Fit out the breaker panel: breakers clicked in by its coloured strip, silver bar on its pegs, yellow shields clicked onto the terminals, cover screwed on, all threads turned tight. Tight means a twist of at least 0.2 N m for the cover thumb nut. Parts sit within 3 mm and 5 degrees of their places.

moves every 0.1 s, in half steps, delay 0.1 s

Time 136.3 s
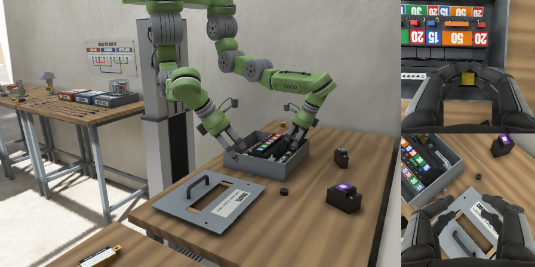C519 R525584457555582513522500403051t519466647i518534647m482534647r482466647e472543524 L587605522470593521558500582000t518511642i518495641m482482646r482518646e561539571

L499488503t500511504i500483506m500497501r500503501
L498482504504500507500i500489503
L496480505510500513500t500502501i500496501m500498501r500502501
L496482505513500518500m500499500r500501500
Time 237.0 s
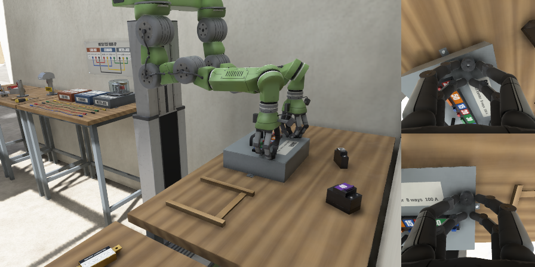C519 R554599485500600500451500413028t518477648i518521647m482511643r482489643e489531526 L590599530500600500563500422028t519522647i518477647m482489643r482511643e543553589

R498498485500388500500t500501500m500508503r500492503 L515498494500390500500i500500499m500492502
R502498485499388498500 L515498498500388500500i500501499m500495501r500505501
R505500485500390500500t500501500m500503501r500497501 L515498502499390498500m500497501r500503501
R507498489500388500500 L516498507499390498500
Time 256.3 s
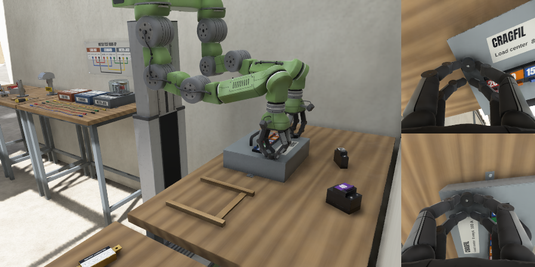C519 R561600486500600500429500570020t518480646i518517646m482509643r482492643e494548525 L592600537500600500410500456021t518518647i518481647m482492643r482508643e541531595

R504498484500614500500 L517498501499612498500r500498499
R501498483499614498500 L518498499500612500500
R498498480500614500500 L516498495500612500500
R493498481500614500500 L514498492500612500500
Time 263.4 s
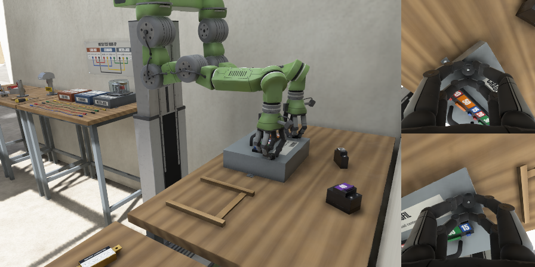C519 R557600486499600499416499446016t519485644i518517646m482505640r482496640e490529527 L591600532501600500527500404013t519514646i518485646m482495642r482505642e542550592

Lt499467480m500533476r500467476
hold
R495496508499508498500
R498496508499520498500 Li500543471m500532476r500468476
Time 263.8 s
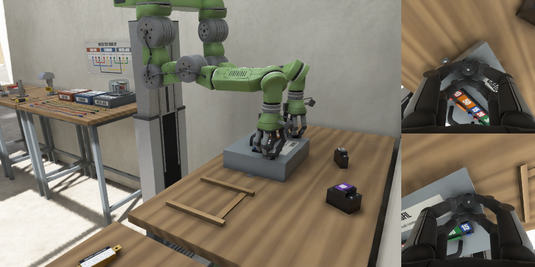C519 R557600486499600500416499446016t519485644i518517646m482505640r482496640e490529527 L591600532501600500527500404013t520514646i518485646m482495642r482505642e542550592

R500496507502528499500
R499496510502532499500
R499496510501526497500
Rt499534477i500449459
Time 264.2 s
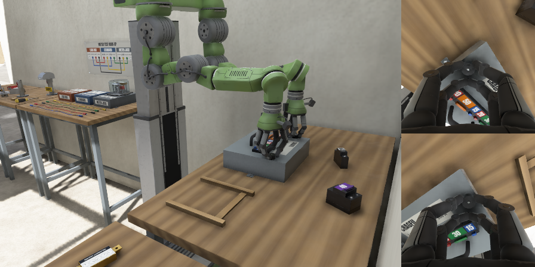C519 R558600486500600499408499462014t520487644i518517646m482505640r482496640e491529527 L591600532501600500527500404013t520514646i518485646m482495642r482505642e542550592

R494496513500504500500
hold
hold
L483496499498500501500t499483492i500524489m500518490r500482490
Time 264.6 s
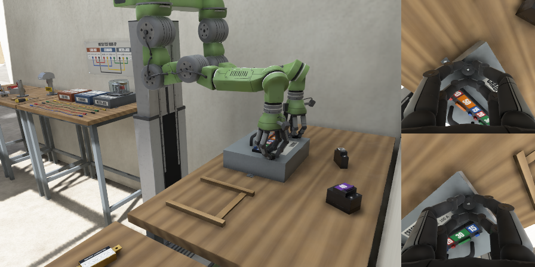C519 R558600486500600499406499467012t520488643i518516645m482505640r482496640e491529526 L591600532501600500527500404013t520514646i518485646m482495642r482505642e542550592

L485496498498496501500t500501500i500501500m500501500r500499500
L486496496498486501500i500499500m500499500r500501500
L488496495498470501500t500501500m500499500r500501500
L493498492498444501500t499501499i500500499m500499499r500501499
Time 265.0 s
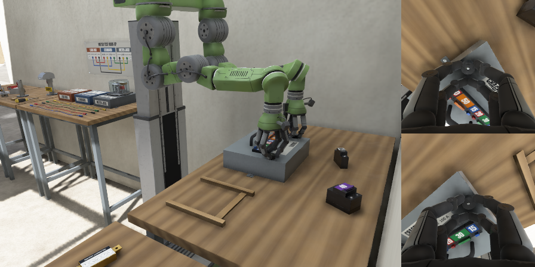C519 R558600486500600499406500467012t520488643i518516645m482505640r482496640e491529526 L591600532500600500532500405019t521517647i518482647m482493643r482506643e542549592

L499498491500420500500t499501499i500501499m500498499r500502499
L505496492500410500500t499506499i500495499m500489501r500511501
L507496496497416499500t499507500i500495500m500487503r500513503
L505496501497448499500t499505500i500495500m500488503r500512503
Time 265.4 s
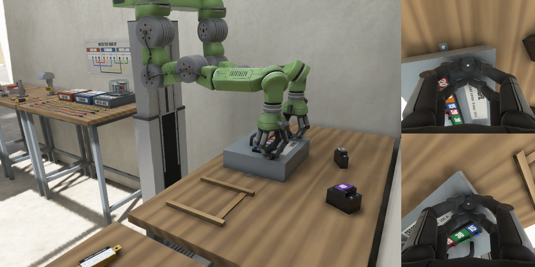C519 R558600485500600499406500467012t520487643i518516645m482505640r482496640e491529526 L591600529500600501576501435025t520520646i518479646m482490643r482510643e543546590

Lt499501500i500499500m500492502r500508502
L499496505500498500500i500501500m500496501r500504501
Li500502500
Lm500499501r500501501
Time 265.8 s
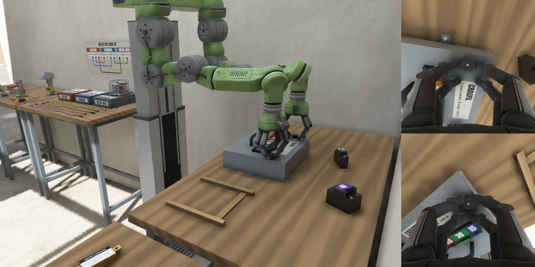C519 R558600485500600499406500467012t520487643i518516645m482505640r482496640e491529526 L592600528500600500589500454033t519524646i518475646m482478646r482522646e543545590

hold
hold
L496496509
L497496511
L497496511
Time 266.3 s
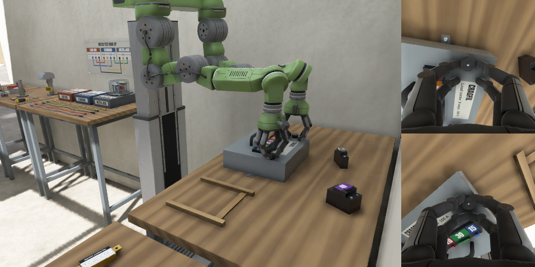C519 R558600485500600499406500467012t520487643i518516645m482505640r482496640e491529526 L592600529500600500589500454032t519524646i518477646m482477647r482523647e543545590

R495496515
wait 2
Lt500495500i500505500m500506500r500494500
L498498504t500490500i500511500m500511500r500488500
Lt500489501i500511501m500511500
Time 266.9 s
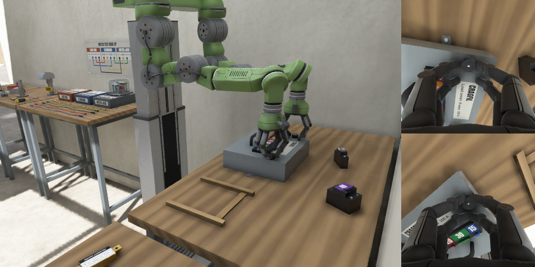C519 R558600485500600499406500467012t520487643i518516645m482505640r482496640e491529526 L592600529500600500589500454030t519523646i518477646m482478647r482522647e543545590

Lt500499501i500499500m500506500r500494500
Lt500492497i500513495m500510496r500490496
Lt500476487i500536480m500530482r500470482
Lt500464477i500550465m500543466r500457465
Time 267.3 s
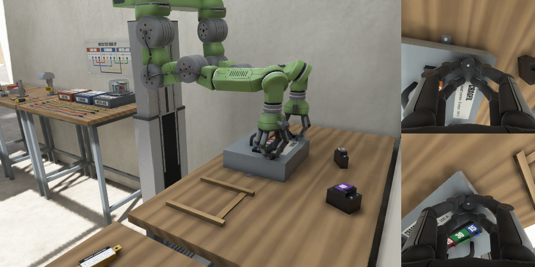C519 R558600485500600499406500467012t520487643i518516645m482505640r482496640e491529526 L592600529500600500589500454022t519518647i518481647m482489646r482511646e543545590

L497496507500502500500t500461474i500552459m500540465r500459464
L493496509500516500500t500460472i500554456m500542463r500458462
L492496510499530498500t500460472i500555454m500542462r500458462
L490496511497536499500
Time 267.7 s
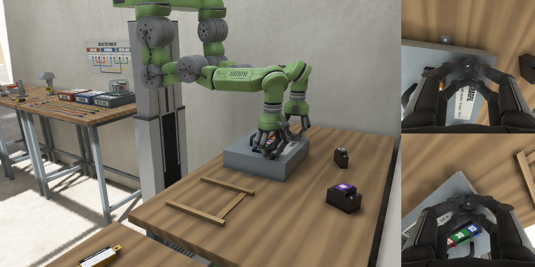C519 R558600485500600499406500467012t520488643i518516645m482505640r482496640e491529526 L591600529500600501586500449018t519516646i518482646m482495642r482504642e543545590

L490494511500538500500
L493496511500540500500
L493496511500542500500
L492494514500540500500
